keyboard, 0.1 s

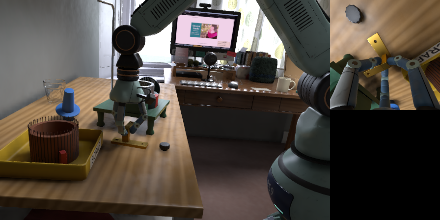R -89 278 668, 0 100 0, -95 0 -31, 16, tips 0 -18 144, 13 7 143, -13 7 144. Base. Camera 320, 3 30 95, 100 -8 0

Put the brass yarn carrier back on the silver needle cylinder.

> r6 x15
